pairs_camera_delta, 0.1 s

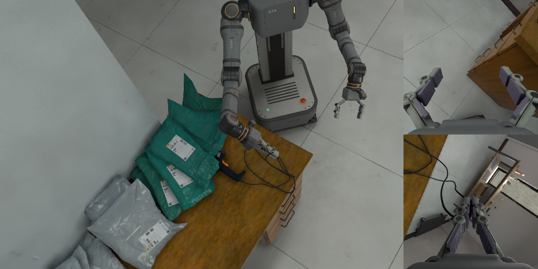R 293 78 1561, 83 52 21, 50 -50 -70, 3. L 690 -75 1809, -7 95 31, -98 -1 -19, 106. Camera 2492, -21 -41 -89

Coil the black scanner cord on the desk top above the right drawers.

R: position x=-16 y=+6 z=+32 rotation rx=-5.6 ry=-6.2 rz=-0.9 grip=-3 | L: position x=+0 y=+0 z=+0 rotation rx=-0.1 ry=+0.0 rz=+0.0
